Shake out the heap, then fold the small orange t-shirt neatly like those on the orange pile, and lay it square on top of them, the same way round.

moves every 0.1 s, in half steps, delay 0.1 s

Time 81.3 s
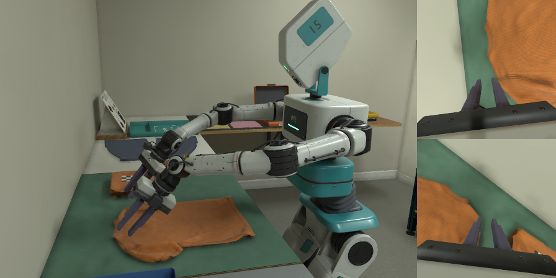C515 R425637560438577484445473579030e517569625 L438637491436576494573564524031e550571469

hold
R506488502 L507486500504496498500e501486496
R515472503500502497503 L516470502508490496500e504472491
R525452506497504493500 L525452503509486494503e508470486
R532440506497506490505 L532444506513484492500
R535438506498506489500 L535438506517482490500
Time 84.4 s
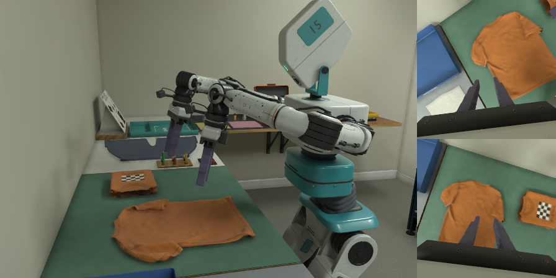C515 R466593552477597491465500594041e521542621 L497598494479598496516507598041e569548451

hold
hold
B501500504
B503500516
B506500533
R499500494 L501502496 B509500548
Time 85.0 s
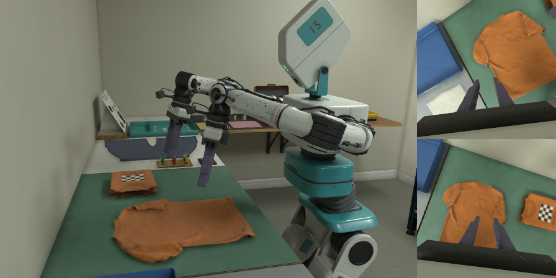C515 R466593547477597490462500592041e519542619 L499598490480598495513507599041e571548450

B511501559
B512501564
R501500498 L501500498 B512501563
B511500557
B509500547
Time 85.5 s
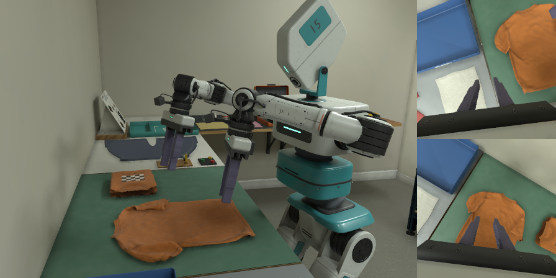C515 R470593510480597486441500581041e506542593 L515598463481598491490507599041e594548441

R499500502500500500500 B507500533
R498500503 L498498503 B503500516
R498500506
hold
L499500502
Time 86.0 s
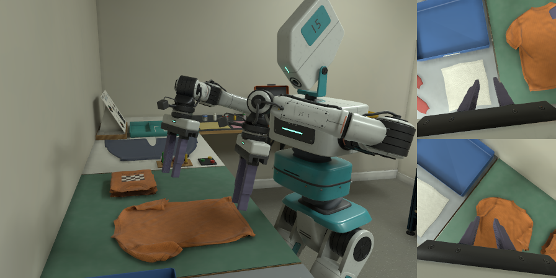C515 R473593499481597484435500576041e502542581 L522598455482598490481507598041e605548439

hold
hold
hold
R500508497 L504508515501500498500
R497520490499498502500 L508518530
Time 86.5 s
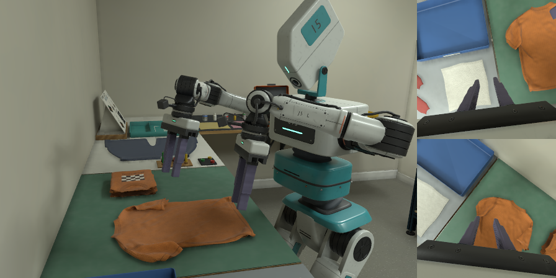C515 R473593499481597484435500576041e502542582 L522598455482598489481507598041e604548439

R496530485498496503500 L511530545502498497500
R495536484498496503500 L516536556504498495500
R496540482496496502500 L519540563505498494500
R496542482496496502500 L517540565505498494500
R494540481496496505500 L517538565505498494500
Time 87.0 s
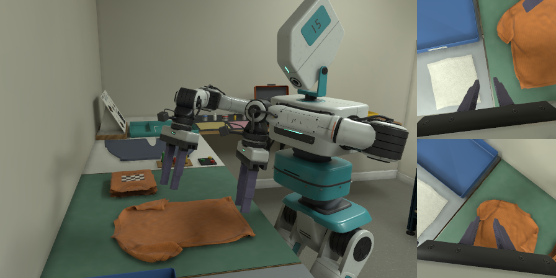C515 R472603494480596481433500574041e501547580 L526607470486599492480505598041e602550440

R495540479496494505500 L517538565505498494500
R497540480498494503500 L519540563505498494500e475502511
R496540482496496502500 L517540565505498494500e471504513
R496540482496496502500 L516538563505498494500
R494540481496496505500 L516538563504498495500
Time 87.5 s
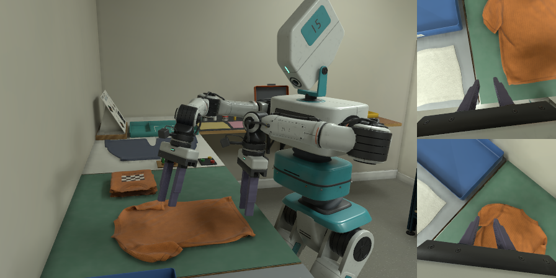C515 R471614489478595477429500571041e500553578 L531618488492600495478503598041e594552442

R495540479496496505500 L519538563504498495500
R496540482496496502500 L519540563505498494500
R496540482496496502500 L516540563505498494500
R496538482498496503500 L517538562504498495500
R496530485498496503500 L514530549504498495500
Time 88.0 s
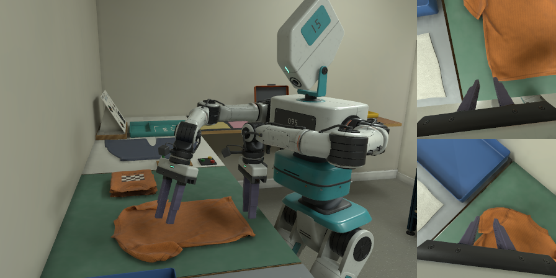C515 R470626484476593474426500568041e501559575 L536630506498600498476501597041e584557447

R497520490 L510520534
R499512494 L504510518
hold
hold
hold
R502506501499498502500 L502506501
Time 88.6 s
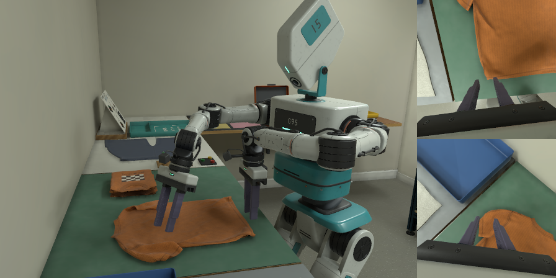C515 R469630482475593472426500567041e502562574 L538633512500600499475501597041e580560450

R506516499499496502497 L503514500
R510528500500496500500 L504524501501500498500
R511534498500496500500 L506528502503500500497
R514538498500494500500 L505530504
R514538498498494499500 L506532502e500508500
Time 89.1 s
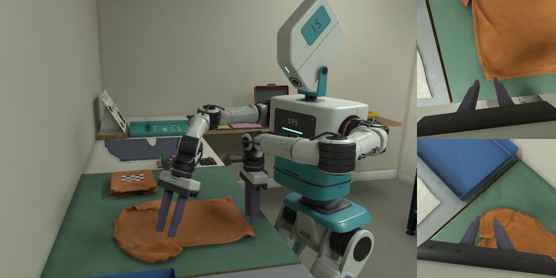C515 R471635482475593471424500564038e501565574 L538638512500600501475500597041e580562450

R510538500498494499500 L506532502
R509538501500496500500 L503530502
R506538499 L502534501
R504538498 L500536500
R500530500 L500530500
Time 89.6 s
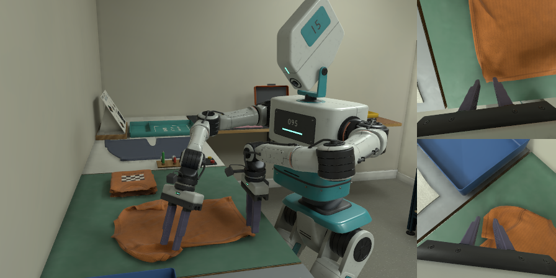C515 R474646481477593470421500561038e501571575 L540647513500600501476499597038e579566450

R499520502 L500522500
R500512500 L500510500
hold
hold
hold
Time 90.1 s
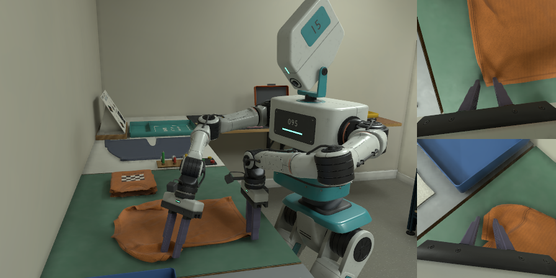C515 R474651481477592470421500561038e502573574 L540652513500600501476499597038e579569450

L500502500
R501502498 L500504500
R500504497 L500504500
R498506499 L500504500
R498504499 L502506501
R498504499 L502506501
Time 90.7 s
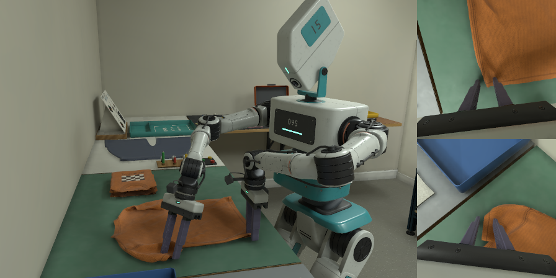C515 R474652481477593470421500561038e502574574 L540653513500600501476499597038e579570450

R498504499 L500504500
hold
hold
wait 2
R500504500 L500504500
R498506499
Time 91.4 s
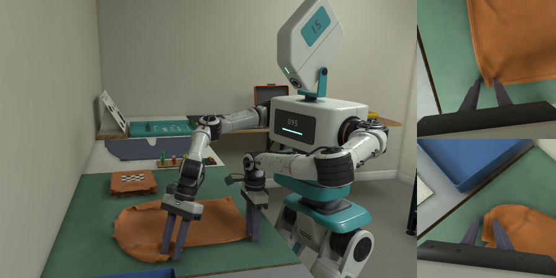C515 R474653481477592470421500561038e502574573 L540654513500600501476499597038e579570450

hold
R498506499 L500504500
L500506500
R500506500500500500488 L500506500500498500488
hold
hold
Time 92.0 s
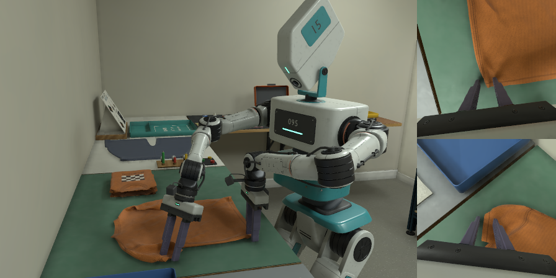C515 R473653480476592470421500561038e503575573 L540654513500600501475499597038e579570450

hold
L500504497
R501506498
R501506498501500498490 L500506497498500499488
R501508498501500498490
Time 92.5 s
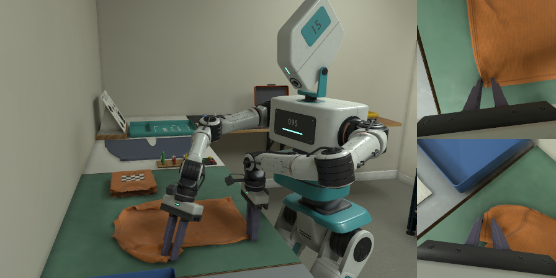C515 R473653480476592470421499561017e503575573 L540654513499600501475499597017e579570450

R501508498498500499497 L502504497
hold
L501506498
hold
R501508498501500498493 L500506497500500497493
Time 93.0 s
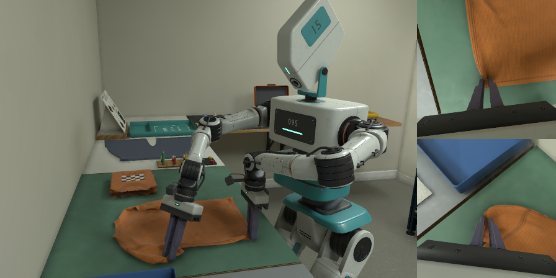C515 R473653480476592470421500561013e503575573 L540654513499600501475499597014e579570450

R501508498501500498493 L500506497500502497493
L501506498500500500493
L501506498500500500494
L501506498498500499500
hold
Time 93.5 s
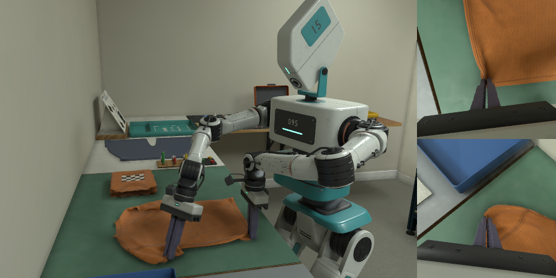C515 R473653480476592470421500561004e503575572 L540654513500600501475499597006e579571450

hold
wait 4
L501504496
hold
L501506498
hold
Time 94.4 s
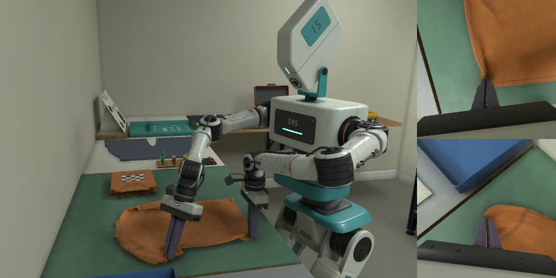C515 R473653480476592470421500561004e503575572 L540654513500600501475499597004e579570451

hold
hold
R501510498
hold
R503508500
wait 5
R500510500
L500504497
hold
R503508500 L501506498
hold
hold
R500510500
hold
hold
R502508501
hold
R500510500
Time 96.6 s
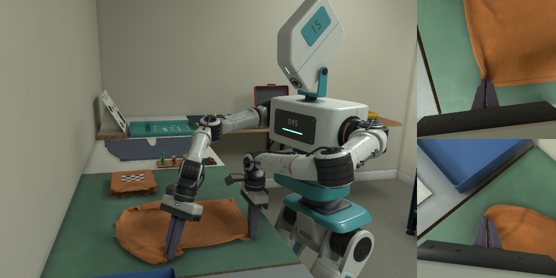C515 R473653480476592470421500561004e503575572 L540654513500600501475499597004e579570451

hold
hold
hold
R502508501
hold
R500510500
hold
hold
hold
R502508501
hold
R500510500
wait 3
R500500500500500500500 L501500498
R499488502499502502500 L500494500
R496472505496506505500 L499488502
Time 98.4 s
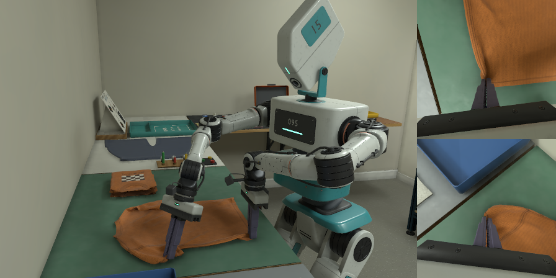C515 R473653480476592470421500561004e503575573 L540654513500600501475499597003e579570451

R494460508495508506500 L499482504
R491458513495510506500 L498480506
R490462517495514506500 L497482508
R489464522494518505500 L497484510
R488468526493520503500 L498486513
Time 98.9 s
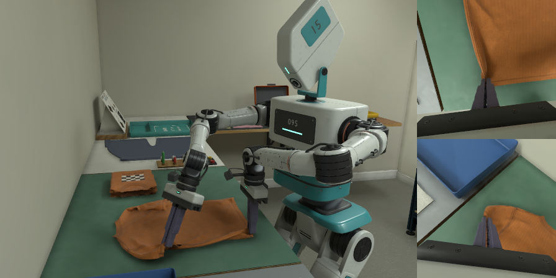C515 R471643483468590469427498568004e499568578 L539649514500600501475500597003e578568451

R490472530493522503500 L498488513
R490476530493522503500 L496490512
R489480529494520501500 L496490512
R488482531496520499500 L498492513
R489484532494522498500 L498494513
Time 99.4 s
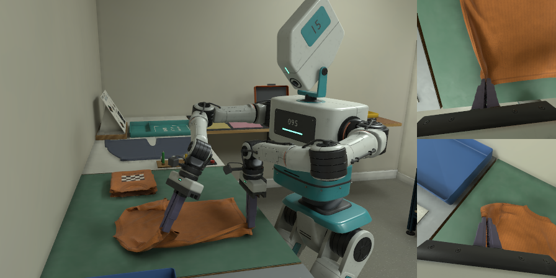C515 R468636491460587470442501582004e496563585 L538646518500600500475500597003e576567453

R489486532494522498500 L496494512
R489488532494522498500 L496496512
R488492533494522498500 L498498513
R489494532494520498500 L498498513
R489494532494520498500 L496498512
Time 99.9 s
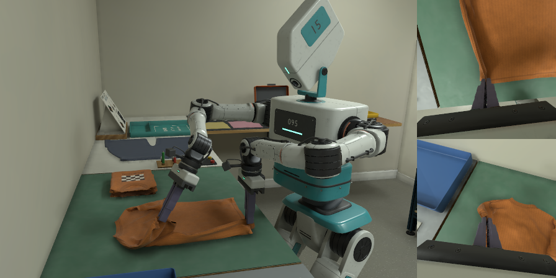C515 R465632500455585474461508592004e494560592 L538644521500600500475500597003e573566456

R490496535494522498500 L495498514
R490498535495522496500 L497498515
R490500535495522496500 L498500513
R493502534494520495500 L498502513
R491504536494522495500 L498502513
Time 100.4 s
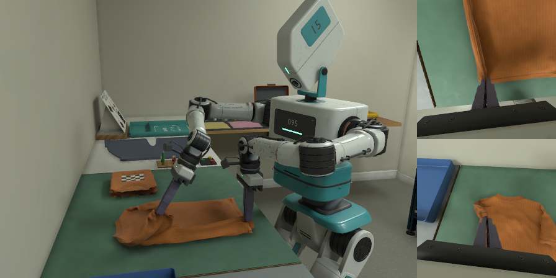C515 R462631510452585478481514597004e492560598 L537644525500600500475500597003e570566459

R491504536495522496500 L496502512
R493508534495520496500 L496502512e489494512
R493512534496520495500 L498504513
R490514537496522495500 L498506513
R491514536496522495500 L496506512
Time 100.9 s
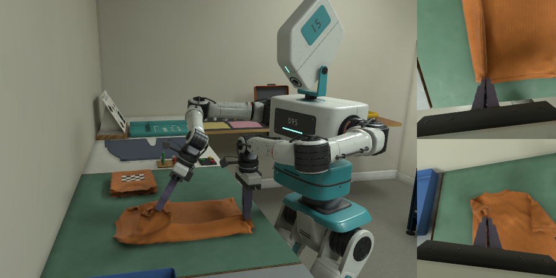C515 R460632519452586483501520598004e491561604 L536644529500600500475500597003e568566461

R491516536496522495500 L496506512
R493520534497522493500 L498508513
R491524536497520493500 L498510513
R493526534499520492500 L496512512
R492532531500518493500 L497512510
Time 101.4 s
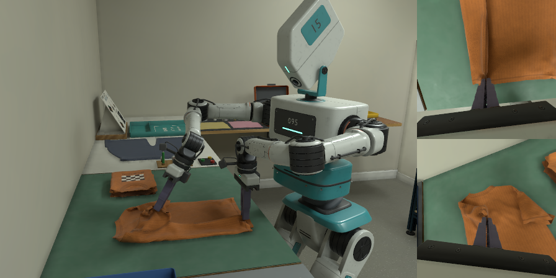C515 R457638529454588490523522595004e490563610 L535647532500600500475500597003e566567464

R493536527501516491500 L499514509
R496538522503514492500 L500514507
R497538515503510492500 L499514504
R499534509503506492500 L499512502
R498522506502504494500 L499510502
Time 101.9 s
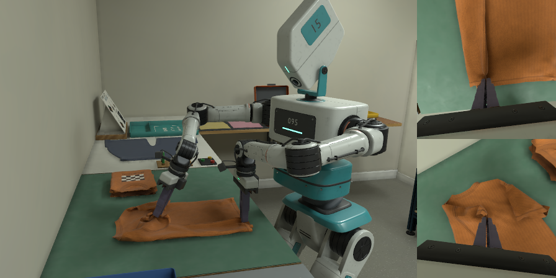C515 R456648536461592498538518591004e490568610 L535650535500600500475500597003e564570467

R499512504
hold
hold
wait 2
R499498502 L499498509502502501500
L500494517506502502500
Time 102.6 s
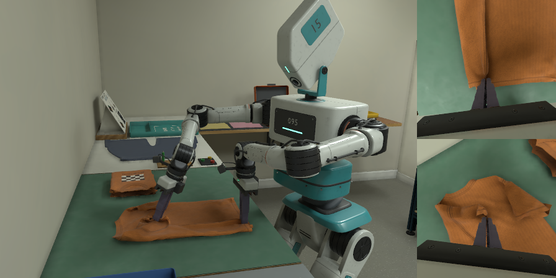C515 R456651537463593499540517590004e490570610 L535652535500600501475500597003e564571467

R500498503 L501494523508500503500
R500500503 L499498522508500503500
R499500504 L498500523509500501500
L499502522509500501500
L501502513506500502500
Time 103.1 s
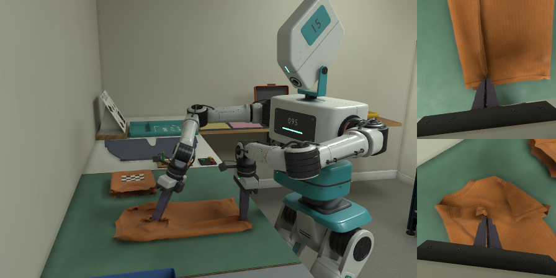C515 R455651538463593499540517590004e490569611 L534651540498600507476493597003e564572467

hold
L500500500
R500500500
hold
R500500500500500500520 L500500500500500500521
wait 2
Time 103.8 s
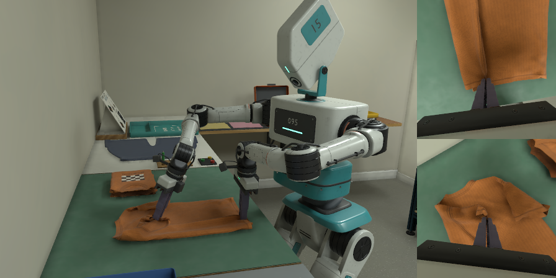C515 R455651538463593499540517590004e490569611 L534651542497599510476490596003e564573467

hold
hold
hold
hold
R500498503 L500498503
R503496507 L500496507
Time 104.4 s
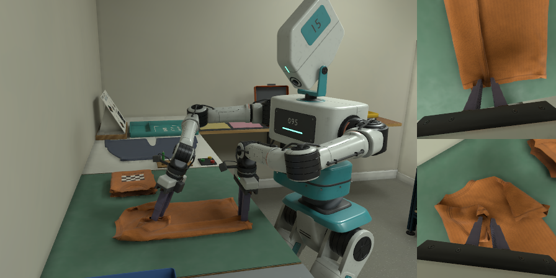C515 R455651538463593499540517590024e490569611 L534651542497599510476490596024e564573467

R504496508 L499496509
R504494508 L497494508
R503488507 L497488508
R504478505 L500478507
R504466505 L500466507
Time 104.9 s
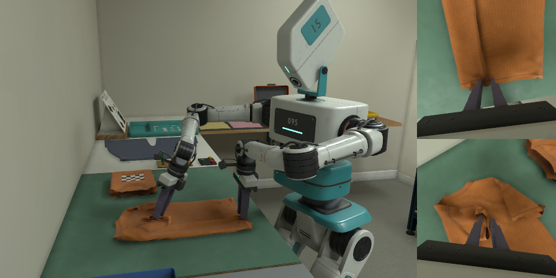C515 R456649540463593499540517590024e490568613 L534649544497600510476490596024e563572468

R502456504500500500506 L499456504500500500506
R504440505 L501442496e502464494
R508426506501498498511e499480504 L502428484500500500511e511454485
R512422507505484496500e503460520 L500426466
R516426509505472494505 L499434450500500500505
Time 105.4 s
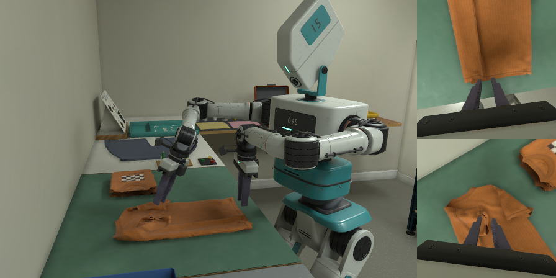C515 R458634541463593499539516590035e490563616 L534635543497599510476490596035e564564467

R516436512506468492500 L500448438
R518456513506472492500 L502466440
R511476508502482494500 L500482463
L499494487
hold
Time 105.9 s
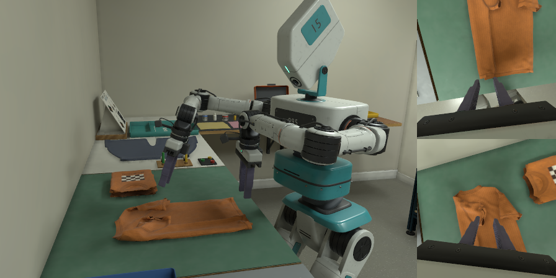C515 R462619544470595494516511598040e491555623 L534622530497599510476489596040e572558457

hold
hold
R500500500
R498504496502500501496
R494514488503498500500
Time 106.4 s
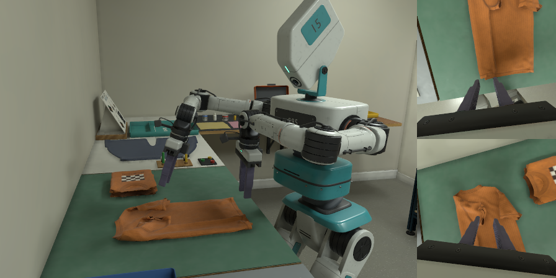C515 R462619544470595494516511598040e491555623 L534622529497599510476490596040e572558457

R490524480504494498488
R487534471506490499500
R485540467506488499492
R485542467506488499500
R485540467506488499492
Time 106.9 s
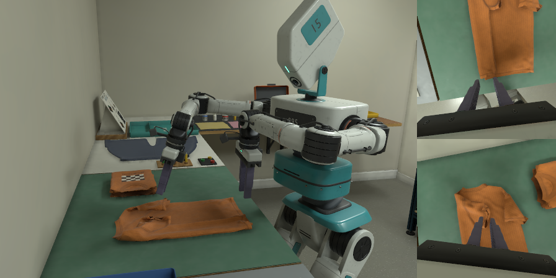C515 R459627538471596497510506599020e490558614 L534622529497599510476490596040e572558457

R484540464506488499500
R484540464504488501495
R485540467504488501500
R486544475504492501500
R488550489502496501500
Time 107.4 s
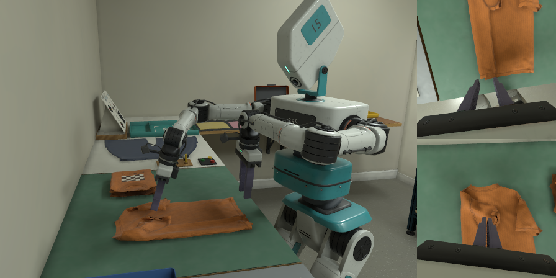C515 R455638528473596499498501600004e491564602 L534622529497600510476490596040e572558457

R493548500
R496536502
R497522500500500500500
hold
R500502500
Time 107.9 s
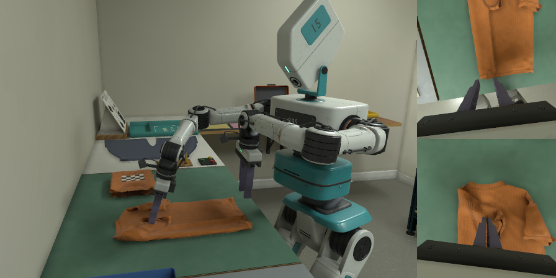C515 R453649527472596499497500600004e492569598 L534622529497599510476490596040e572558457

hold
hold
R498500506
R496500512
R494500518
R494500522
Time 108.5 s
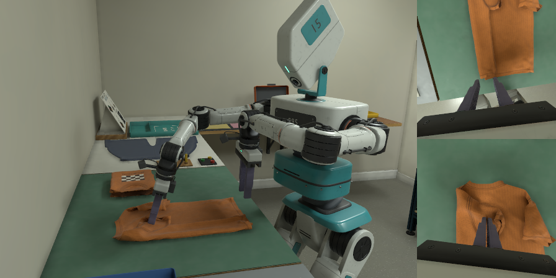C515 R452649528472596499497500600004e491569599 L534622529497599510476490596040e572558457

R494500525
R494500525
R492500524
R492500524
R494502525
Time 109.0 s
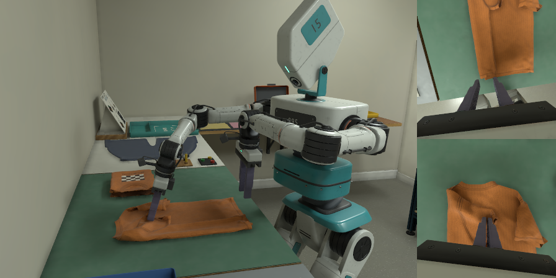C515 R450649535472596499496500600004e490569606 L534622529497599510476490596040e572558457

R494502525
R494500525
R494500525
R492500524
R491500526
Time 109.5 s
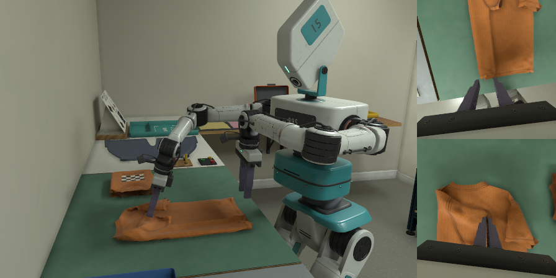C515 R449650542472596499496500600004e490568612 L534622529497599510476490596040e572558457

R494500525
R494500525
R496492519
R499482514
R501480508
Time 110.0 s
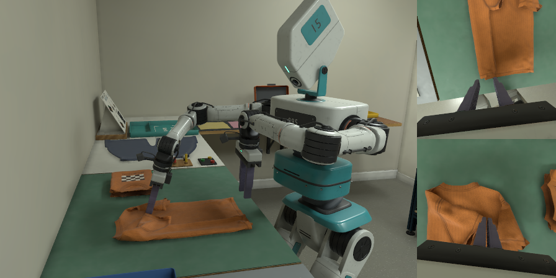C515 R447649549472596499496500600004e490568618 L534622529497599510476490596040e572558457

R501486506
R499494504
hold
hold
hold
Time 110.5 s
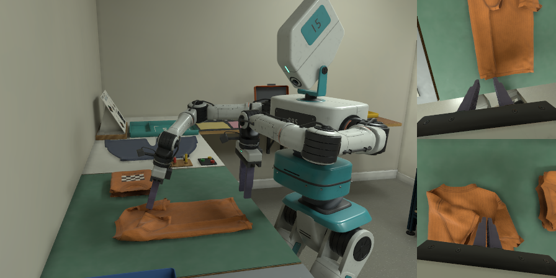C515 R447646550472596499497500600004e490566620 L534622529497599510476490596040e572558457

R504488501498498499505
R510472503498498499514
R514454505
R517444507499500502523
R527444507499498502500
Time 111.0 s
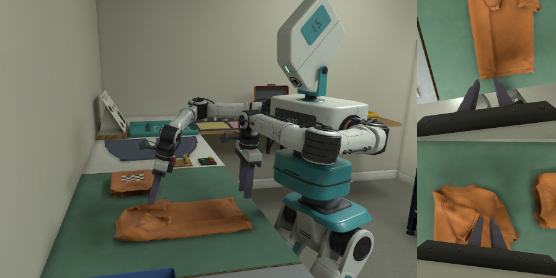C515 R449638551472596498496501600027e490564623 L534622529497599510476490596040e572558457

R534446505498496499509e504470518
R535448503498494499500
R535452503498494499504
R530460502498496499500
R522472501
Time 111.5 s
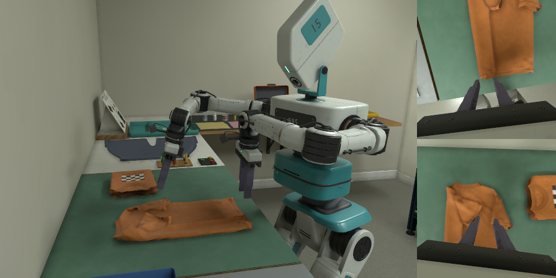C515 R458624552472596495491503600040e491557629 L534622529497599510476490596040e572558457

R510486500
hold
R500500500500498500500
hold
hold
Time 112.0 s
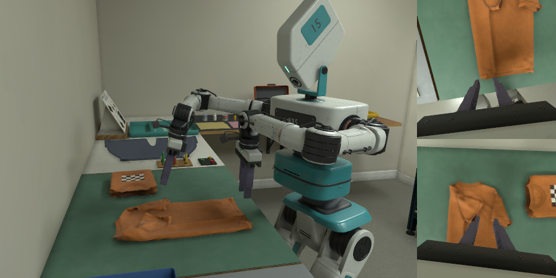C515 R460621552473596494490503599040e492555630 L534622529497599510476490596040e572558457

B500500499
B500500492
B500500480
R500502503 B500500466
R499502504 B500500453
L500500503500502500500 B500500443
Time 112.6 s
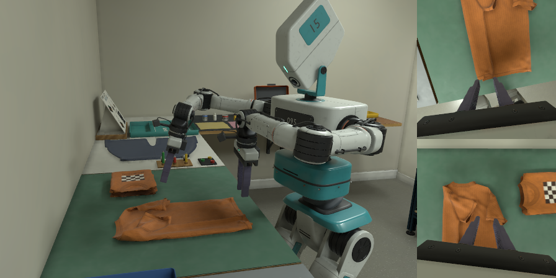C515 R460621561472596496496503600040e496555637 L532622534498599510481490598040e566558460

B500500435
B500500431
R502500501 B500500429
B500500430
B500500434
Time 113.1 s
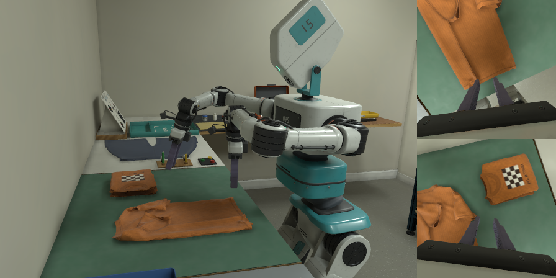C515 R462621599472596503521503598040e516555664 L525622554500599510507490599040e540558474

B500500441
B500500451
R498498499 B500500463
B500500476
R500500497 L498500499 B500500490
